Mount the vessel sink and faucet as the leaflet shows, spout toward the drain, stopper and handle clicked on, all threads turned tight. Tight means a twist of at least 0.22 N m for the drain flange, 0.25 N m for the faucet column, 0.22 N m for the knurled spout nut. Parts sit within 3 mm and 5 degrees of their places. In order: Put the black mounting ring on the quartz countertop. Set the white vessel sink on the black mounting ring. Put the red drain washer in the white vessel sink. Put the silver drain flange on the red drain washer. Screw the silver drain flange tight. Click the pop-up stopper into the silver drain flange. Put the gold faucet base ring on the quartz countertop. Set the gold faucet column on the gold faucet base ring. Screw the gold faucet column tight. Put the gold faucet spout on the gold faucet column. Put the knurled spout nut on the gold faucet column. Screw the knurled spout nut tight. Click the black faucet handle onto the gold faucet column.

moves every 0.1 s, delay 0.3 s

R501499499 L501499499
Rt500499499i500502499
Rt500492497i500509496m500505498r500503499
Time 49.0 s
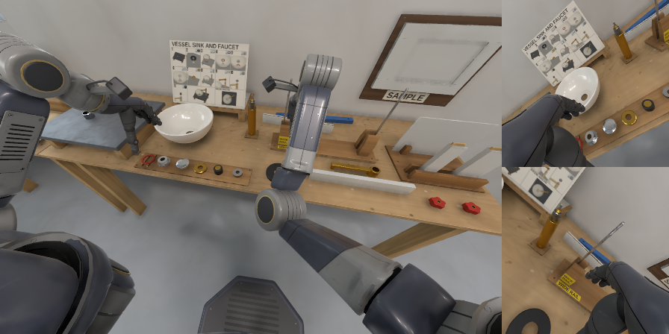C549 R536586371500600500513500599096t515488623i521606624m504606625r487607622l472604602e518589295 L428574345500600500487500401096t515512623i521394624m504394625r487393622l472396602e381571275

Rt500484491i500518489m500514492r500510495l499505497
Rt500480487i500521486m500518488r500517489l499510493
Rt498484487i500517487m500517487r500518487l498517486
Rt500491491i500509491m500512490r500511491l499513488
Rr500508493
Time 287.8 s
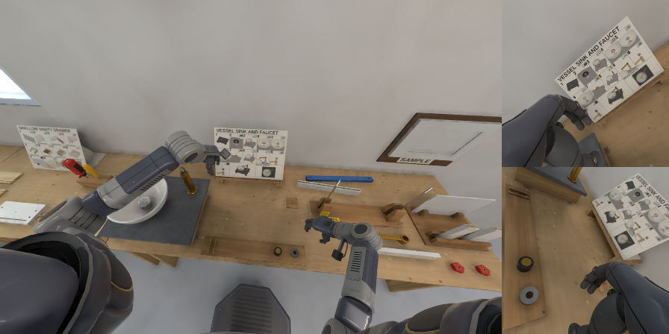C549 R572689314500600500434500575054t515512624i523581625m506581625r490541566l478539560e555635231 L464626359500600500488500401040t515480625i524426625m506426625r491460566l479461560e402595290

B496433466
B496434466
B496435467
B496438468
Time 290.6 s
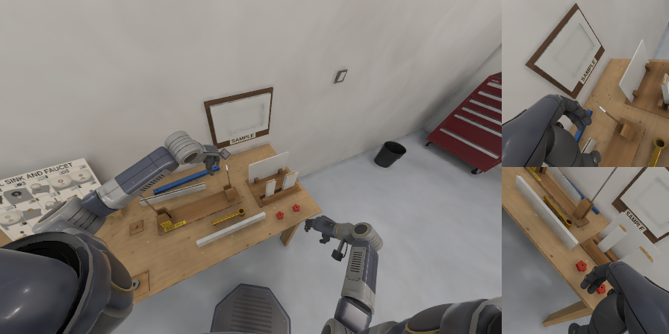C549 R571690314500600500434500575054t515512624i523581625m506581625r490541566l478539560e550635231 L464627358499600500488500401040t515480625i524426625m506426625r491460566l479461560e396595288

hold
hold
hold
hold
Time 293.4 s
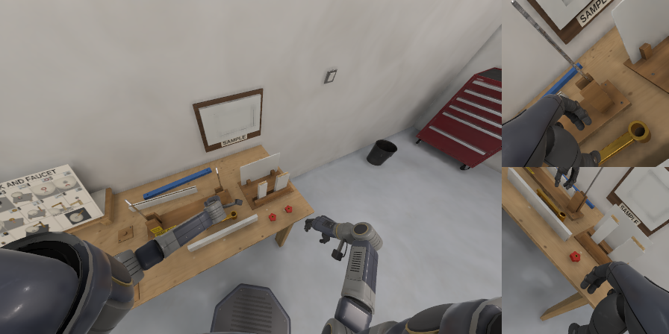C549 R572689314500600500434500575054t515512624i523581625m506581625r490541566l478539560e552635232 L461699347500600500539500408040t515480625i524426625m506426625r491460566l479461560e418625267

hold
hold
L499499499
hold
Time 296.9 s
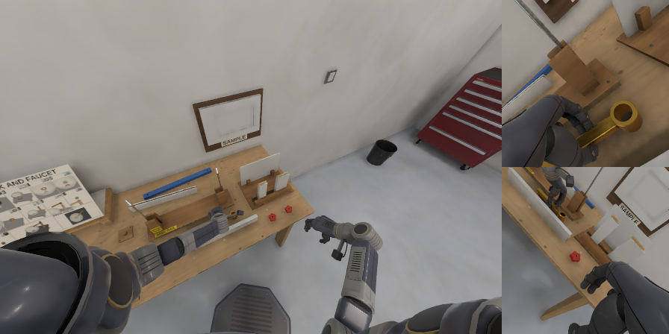C549 R572689314500600500434500575054t515512624i523581625m506581625r490541566l478539560e552635232 L461723347500600500542500409021t515471625i524436625m506436625r491460566l479461560e428628273

Lt503475492i498509497m499508496r500500497l500500497
Lt503470488i498513495m499513494
L500499499t503472489r500500497l501500497
Lt503472489i498515495m500514494r500500497
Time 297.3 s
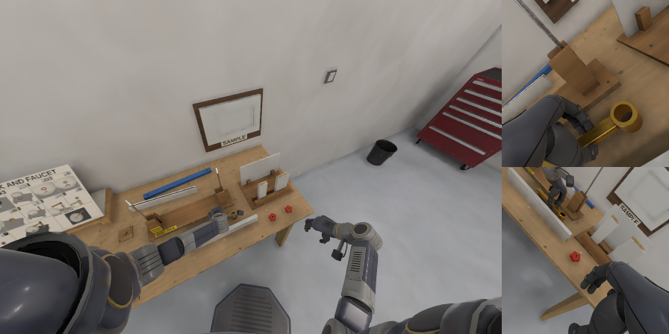C549 R572690314500600500434500575054t515512624i523581625m506581625r490541566l478539560e552635232 L461723347500600500542500409018t515470625i524437625m506437625r490460565l479461559e428628273

Ll501499497
Lr500500497
hold
Li498514495r500500498l501502500
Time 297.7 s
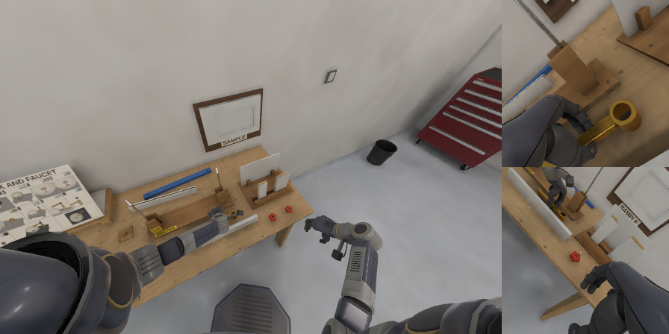C549 R572689314500600500434500575054t515512624i523581625m506581625r490541566l478539560e552635232 L461723347500600500542500409016t515469624i523437625m507438625r490460561l479461556e428628273

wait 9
L500497499
L500494499
L500489499
L499483499
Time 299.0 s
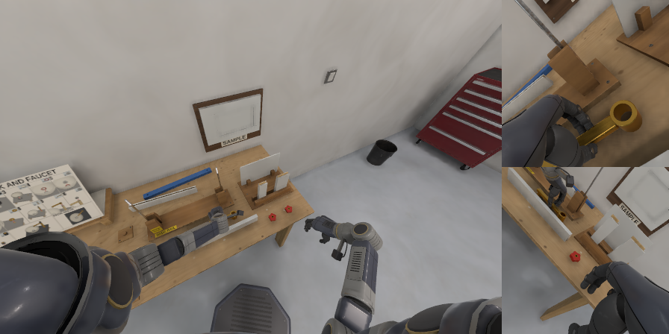C549 R572689314500600500434500575054t515512624i523581625m506581625r490541566l478539560e552635232 L461723347500600500542500409016t515469624i523438625m507438625r491460559l480462554e428628273

L495475498e487498491
L490468499e482496489
L482463500e478494487
L476461500e474491487
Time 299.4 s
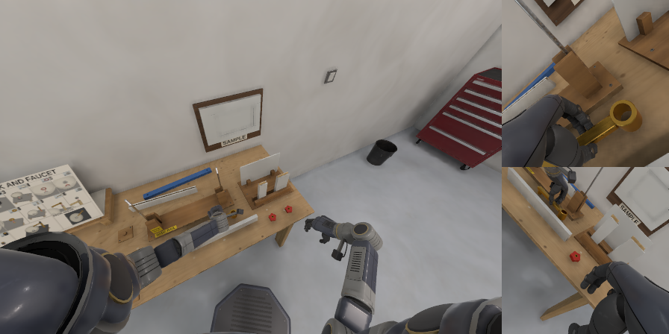C549 R572690314500600500434500575054t515512624i523581625m506581625r490541566l478539560e552635232 L461718347500600500542500409016t515469624i523438625m507438625r491460559l480462554e426628270

L472459499e471488489
L470458499e470485490
L469457499e470482491
L469457500e472480492
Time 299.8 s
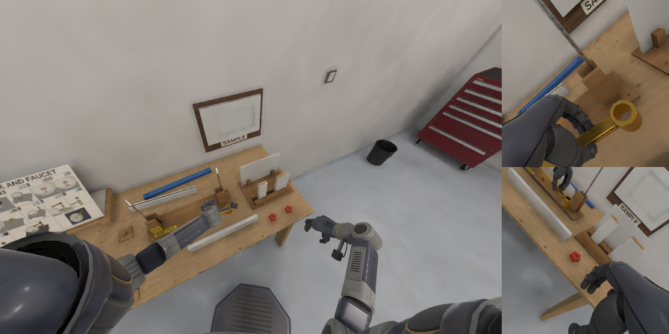C549 R572690314500600500434500575054t515512624i523581625m506581625r490541566l478539560e552635232 L453703347500600501542501409016t515469624i523438625m507438625r491460559l480462554e417625264

L469458500e474479493
L470458502500501500500e475479496
L473458507e478479501
L476457512e482479507
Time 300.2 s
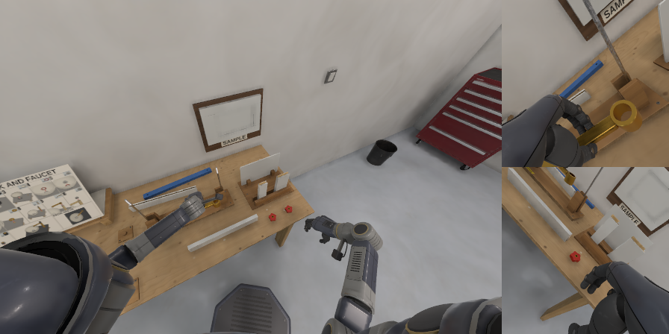C549 R572689314500600500434500575054t515512624i523581625m506581625r490541566l478539560e552635232 L440685347500600501542501409016t515469624i523438625m507438625r491460559l480462554e404618260

L480457518e485479514
L482457523e487478520
L483457525e488477522
L483457525e490476522
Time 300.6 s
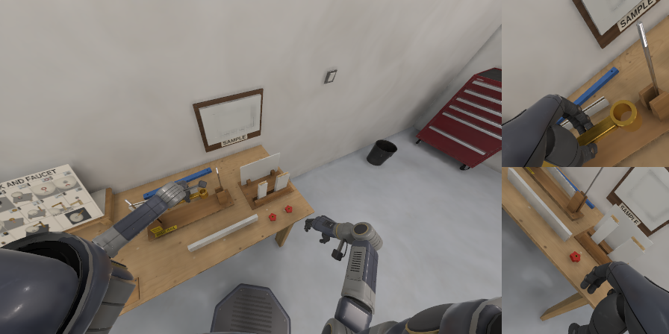C549 R572689314500600500434500575054t515512624i523581625m506581625r490541566l478539560e552635232 L428666350500600500541500409016t515469624i523438625m507438625r491460559l480462554e394608260

L483457525e491475522
L484458524500501500500e493475522
L486461522e495478519
L487466518e497480516
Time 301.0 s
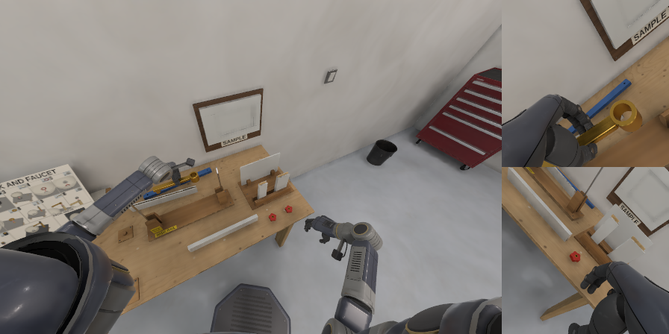C549 R572690314500600500434500575054t515512624i523581625m506581625r490541566l478539560e552635232 L419648361500600500541500409016t515469624i523438625m507438625r491460559l480462554e389598268

L491476512e499487511
L495485507e500491508
L498493502
hold
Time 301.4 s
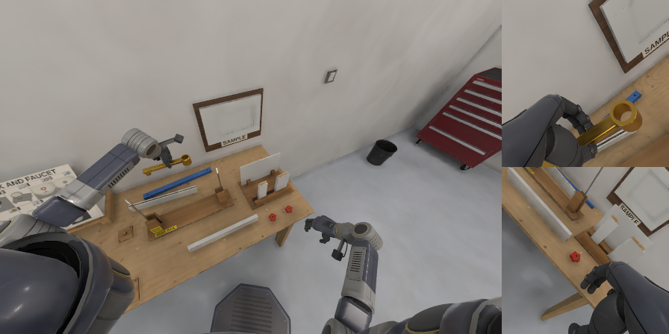C549 R572689314500600500434500575054t515512624i523581625m506581625r490541566l478539560e552635232 L414633370500600500540500408016t515469624i523438625m507438625r491460559l480462554e387588276

hold
hold
hold
hold
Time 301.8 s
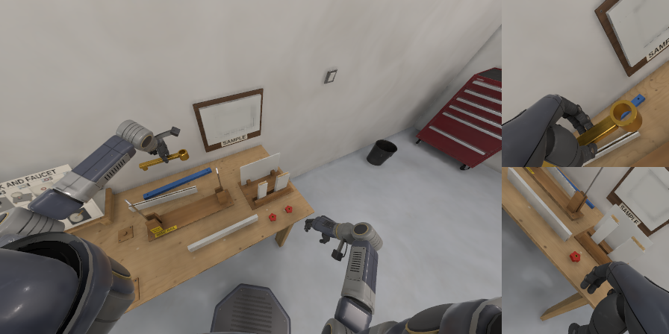C549 R572690314500600500434500575054t515512624i523581625m506581625r490541566l478539560e552635232 L411628373500600500540500408016t515469624i523438625m507438625r491460559l480462554e386586278

L502499498
hold
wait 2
B500501501
B499505503
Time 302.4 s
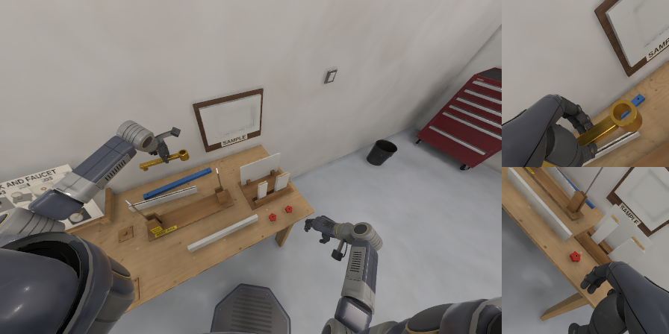C549 R572690314500600500434500575054t515512624i523581625m506581625r490541566l478539560e552635232 L411628373500600500540500408016t515469624i523438625m507438625r491460559l480462554e386586278

B496511505
B494517508
B493523512
B491528515
B489533517
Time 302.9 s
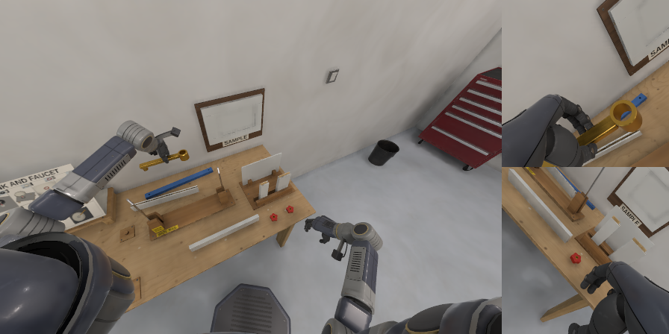C549 R571690314500600500434500575054t515512624i523581625m506581625r490541566l478539560e551635232 L411628373500600500540500408016t515469624i523438625m507438625r491460559l480462554e385586278

B488538520
B486542523
B484546525
B483550526
